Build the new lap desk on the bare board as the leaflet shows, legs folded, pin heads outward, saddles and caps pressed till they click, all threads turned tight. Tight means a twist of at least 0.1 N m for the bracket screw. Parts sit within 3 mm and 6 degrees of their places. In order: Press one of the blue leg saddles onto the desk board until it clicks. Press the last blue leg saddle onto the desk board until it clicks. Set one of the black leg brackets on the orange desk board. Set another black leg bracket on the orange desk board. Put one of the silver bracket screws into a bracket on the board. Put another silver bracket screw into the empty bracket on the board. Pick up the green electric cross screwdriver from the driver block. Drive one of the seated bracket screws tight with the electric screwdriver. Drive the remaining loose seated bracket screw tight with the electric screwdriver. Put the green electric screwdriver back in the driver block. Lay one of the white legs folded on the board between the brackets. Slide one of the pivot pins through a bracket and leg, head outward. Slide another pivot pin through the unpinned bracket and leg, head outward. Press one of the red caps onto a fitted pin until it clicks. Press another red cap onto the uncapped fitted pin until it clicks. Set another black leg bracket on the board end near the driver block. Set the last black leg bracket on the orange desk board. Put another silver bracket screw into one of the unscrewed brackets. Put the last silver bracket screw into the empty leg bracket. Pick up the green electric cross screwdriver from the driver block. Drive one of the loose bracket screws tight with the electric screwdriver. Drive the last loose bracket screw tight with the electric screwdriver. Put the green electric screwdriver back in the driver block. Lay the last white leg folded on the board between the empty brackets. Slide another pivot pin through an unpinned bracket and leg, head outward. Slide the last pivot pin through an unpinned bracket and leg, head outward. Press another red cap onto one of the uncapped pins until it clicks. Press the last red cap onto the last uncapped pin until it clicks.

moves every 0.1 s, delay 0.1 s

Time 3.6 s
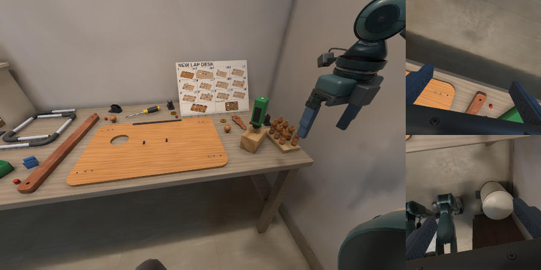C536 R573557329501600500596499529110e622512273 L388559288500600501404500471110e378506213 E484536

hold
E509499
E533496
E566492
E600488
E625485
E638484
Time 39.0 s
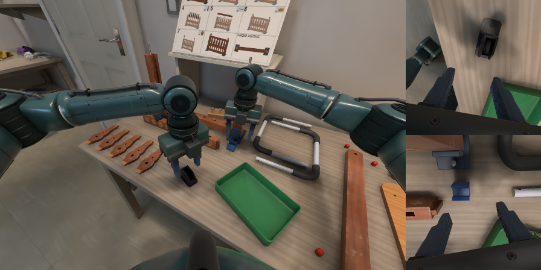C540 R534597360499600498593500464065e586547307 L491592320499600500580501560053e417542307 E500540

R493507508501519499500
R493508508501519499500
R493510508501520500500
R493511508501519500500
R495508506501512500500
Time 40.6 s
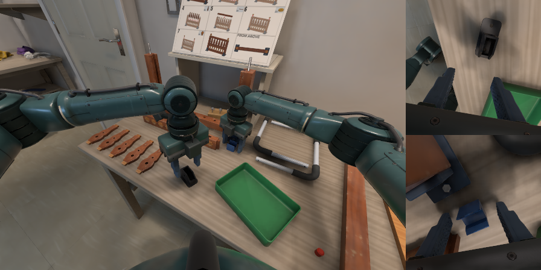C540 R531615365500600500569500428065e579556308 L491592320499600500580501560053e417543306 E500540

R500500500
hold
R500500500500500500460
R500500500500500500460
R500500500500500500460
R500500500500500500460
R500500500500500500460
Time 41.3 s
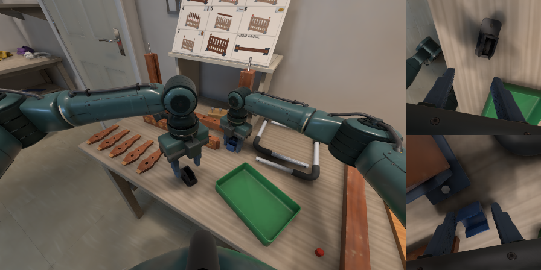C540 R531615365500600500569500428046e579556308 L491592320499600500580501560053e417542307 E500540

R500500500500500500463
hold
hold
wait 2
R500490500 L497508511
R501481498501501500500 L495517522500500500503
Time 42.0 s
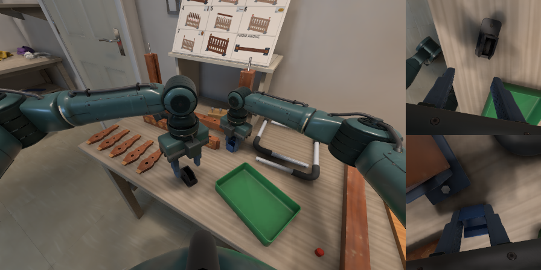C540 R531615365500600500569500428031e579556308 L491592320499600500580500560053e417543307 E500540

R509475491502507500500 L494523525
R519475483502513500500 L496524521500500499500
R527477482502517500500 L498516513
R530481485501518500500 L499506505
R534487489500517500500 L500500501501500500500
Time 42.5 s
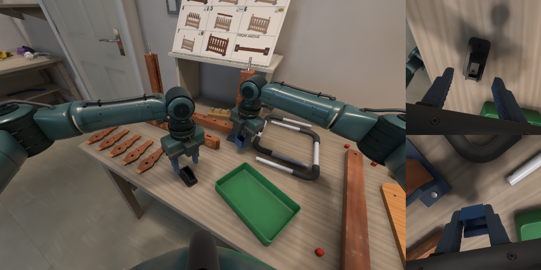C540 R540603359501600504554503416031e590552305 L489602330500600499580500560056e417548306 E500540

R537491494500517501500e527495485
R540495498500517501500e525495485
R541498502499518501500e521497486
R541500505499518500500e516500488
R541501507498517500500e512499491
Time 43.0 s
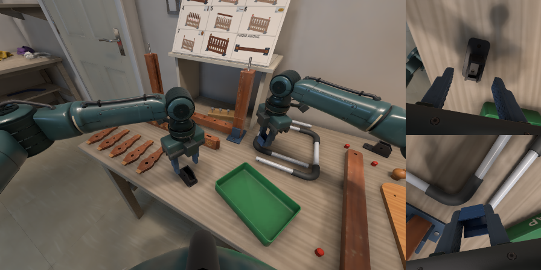C540 R560599357500600503524503403031e604549297 L489602330500600500580500560056e416548306 E500540

R539502508498517500500
R535502509498516500500
R521501506499510500500
R508500502
hold
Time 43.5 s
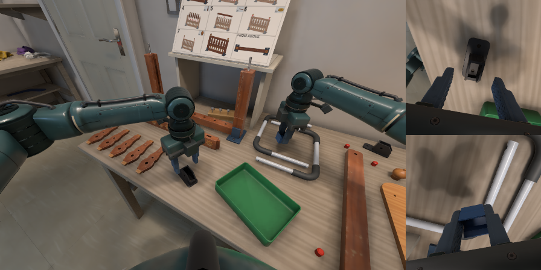C540 R576600361500600500500500400031e608549294 L489602330500600500580500560056e416548306 E500540

R500500500
L500502500
L500511500
L501520501500499500500
L501523501
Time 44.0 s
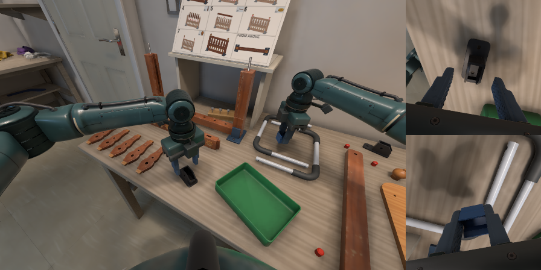C540 R576600361500600500500500400031e609549294 L489605330500600500580500560056e416549306 E500540

L501521501501499500500
L500517500
L500514500
L500508500
hold
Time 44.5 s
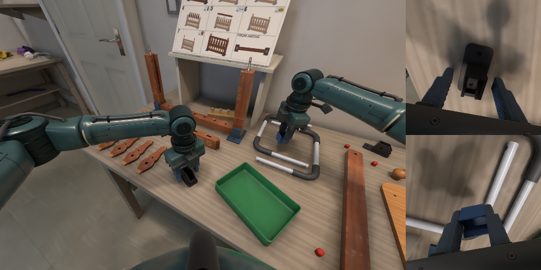C540 R576600361500600500500500400031e609549294 L489614330500600501580500561056e417554306 E500540

hold
L500500500500500500460
L500500500500500500460
L500500500500500500460
L500500500500500500460
L500500500500500500464
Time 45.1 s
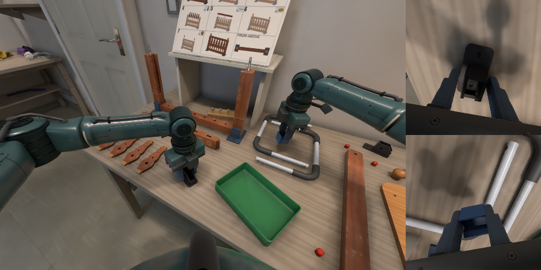C540 R576600361500600500500500400031e609549294 L489614330500600501580500561036e417554306 E500540

hold
hold
hold
R500490500 L500490500
R500482500 L500481500500499500500e501487502
R500485500 L502478499500493501500
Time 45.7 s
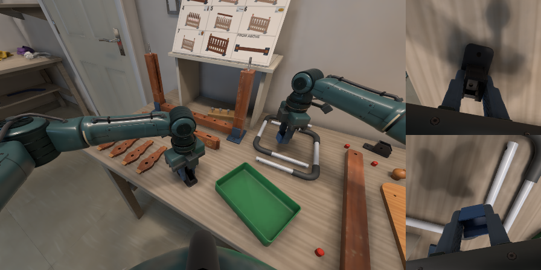C540 R576599361500600500500500400031e609549294 L489613330500600501580500561025e417554306 E500540

R500495500 L504482498499486501500
L506485499499483500500
L507487499499482500500
L508488499500482500500
R500500500 L508488499500482500500
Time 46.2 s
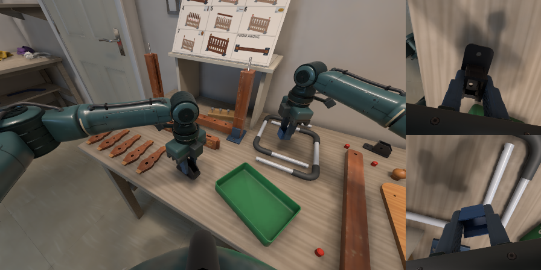C540 R576595361500600500500500400031e609547294 L491604330500600500563500577025e419549307 E500540

L509487499500482500500
L510487498499482500500
L511487498499482501500
L512486498500482500500
L513485498500482500500
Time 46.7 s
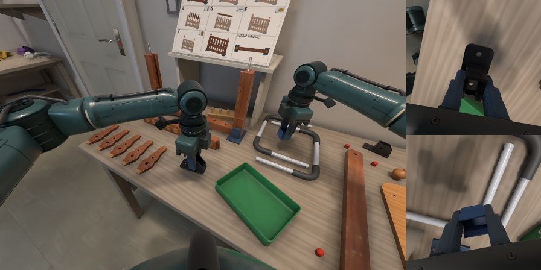C540 R576595361500600500500500400031e608547294 L496597329499600499535501594025e424546309 E500540

L514485497500482500500
L515486497500482500500
L515487497500484500500
L509492498500490500500
L503497499
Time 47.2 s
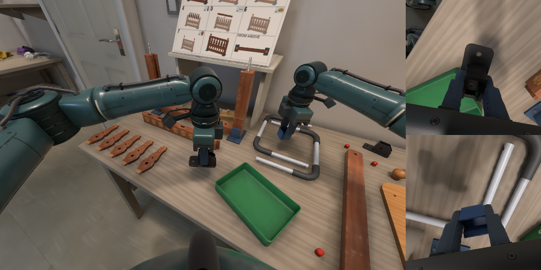C540 R576595361500600500500500400031e608547294 L504590327500600499503501600025e430543310 E500540

hold
L500500500500500500500
L500500500
hold
B499498498
B497494495
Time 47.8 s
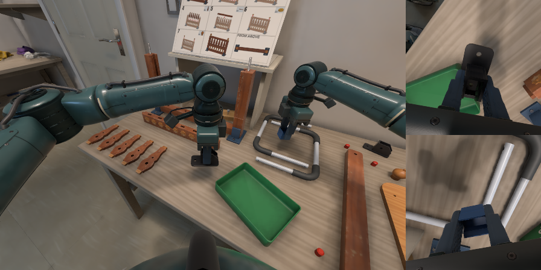C540 R576595361500600500500500400031e608547294 L504589327500600499500501600025e431543310 E500540

B494490490
B491486486
B489482482
B487478479
B485475476
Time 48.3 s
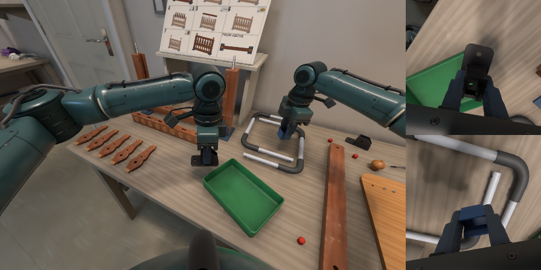C540 R576595361500600500500500400031e607547295 L504589327500600499500501600025e429543310 E500540

B483472473
B481469470
B480467468
B479465466
B478464464
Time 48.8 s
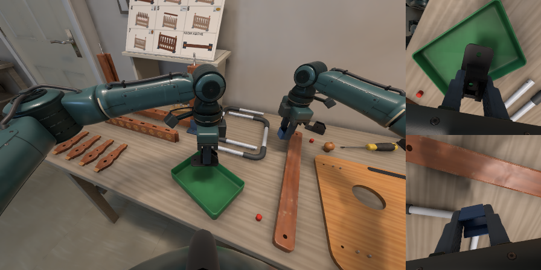C540 R576595361500600500500500400031e606547296 L504589327500600499500501600025e428543311 E500540

B476462463
B476461462
B476461461
B476461461
B476462462
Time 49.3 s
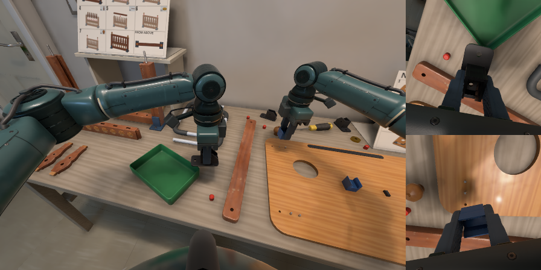C540 R576595361500600500500500400031e605547296 L504589327500600499500501600025e428543310 E500540

B477463464
B478464465
B479466467
B480469469
B482471472
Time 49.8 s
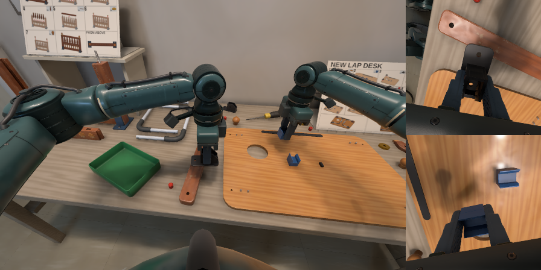C540 R576595361500600500500500400031e606547296 L504589327500600499500501600025e428543311 E500540

B484474475
B487477478
B489481481
B491485485
B493489489
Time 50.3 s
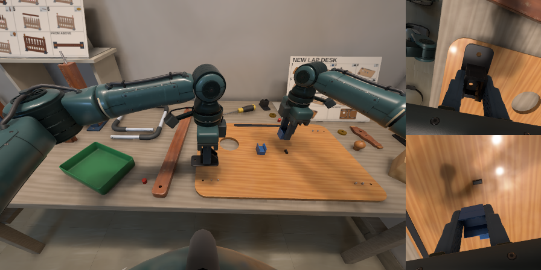C540 R576595361500600500500500400031e607547295 L504589327500600499500501600025e430543310 E500540

B496492493
B498496496
hold
hold
hold
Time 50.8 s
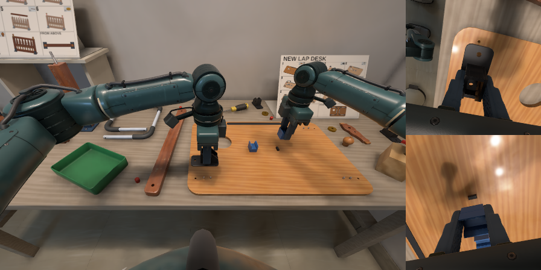C540 R576595361500600500500500400031e609547294 L504589327500600499500501600025e431543310 E500540

hold
R506517496
R511531492500501501500
R510526493
hold
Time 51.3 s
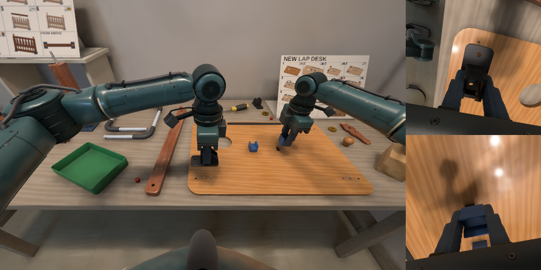C540 R579603359500600500499500400031e610550292 L504589327500600499500501600025e431543310 E500540

R499500500
hold
hold
hold
R497507504499500497500
R495515508498500495500
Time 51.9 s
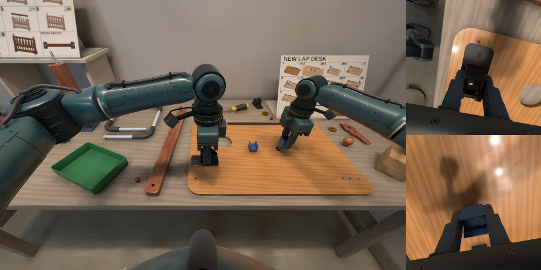C540 R579604359500600500499500400031e611551291 L504589327500600499500501600025e431543310 E500540

R495518507498500496500
R498515503
R500511500
R500509500
R501509499
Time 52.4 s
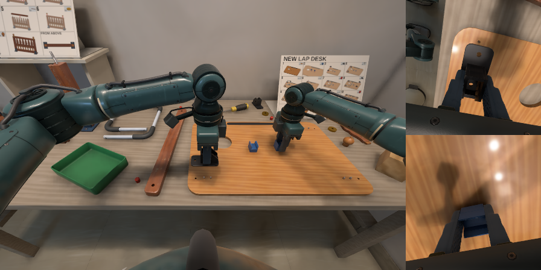C540 R577611361504600499499499400031e607554295 L504589327500600500500500600025e431543310 E500540

R501507499
R501508499
hold
hold
R501503499
R501499499
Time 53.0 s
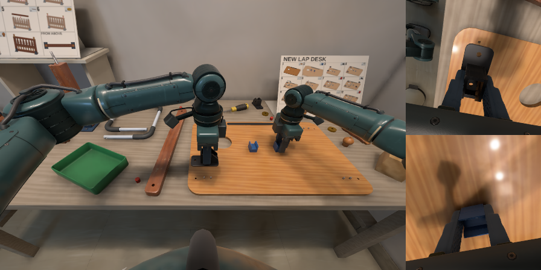C540 R577612362504600499499499400031e607555295 L504589327500600500500500600025e431543311 E500540

hold
R500499499
R499500499
R500501499
R500503499
R500505499
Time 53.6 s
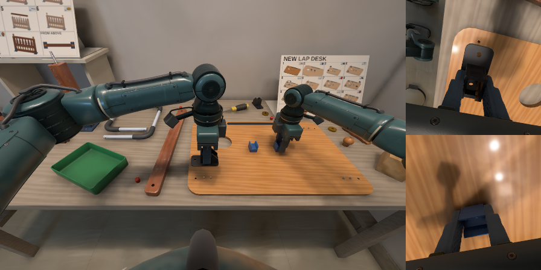C540 R577612361504600499499499400031e607554294 L504589327500600499500501600025e431543310 E500540

R500507499
R500508499
R500509499
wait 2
R500504499
R500500499
R502499499
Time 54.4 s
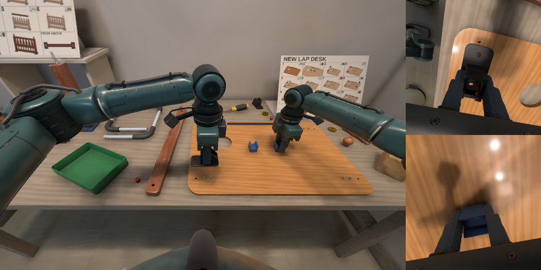C540 R577612361504600499499499400031e607555295 L504589327500600499500501600025e431543311 E500540

R503499499
R503500499
R503501499
R503503499
R503505499499501499500
R503507499e499499501
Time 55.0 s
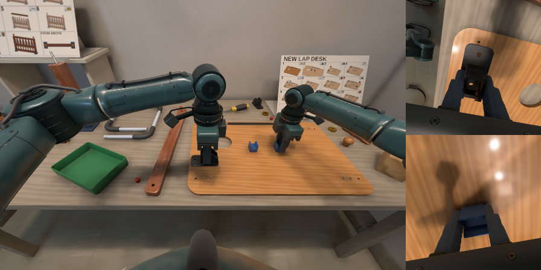C540 R577612361503600499500499400031e607555294 L504589327500600500500500600025e431543310 E500540

R503508499
R503509499
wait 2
R503504499
R503500499
R502499500
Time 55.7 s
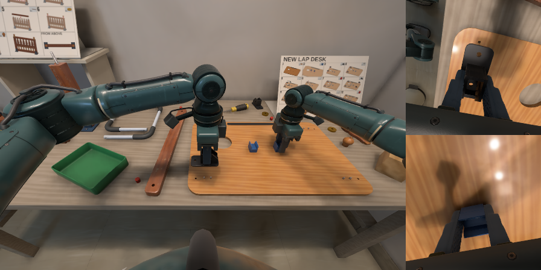C540 R577612361503600499499499400031e607554295 L504589327500600500500500600025e431543311 E500540

R501499501
R501500501
R501501501
R501503500
R501505500
R501507500
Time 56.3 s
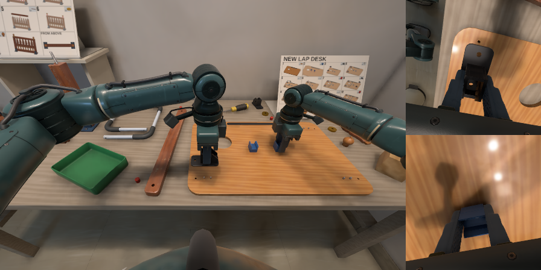C540 R577612361504600498499498400031e606554295 L504589327500600500500500600025e431543311 E500540

R501508500
R501509500
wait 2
R502504500
R502500500
R501499498
R501499497
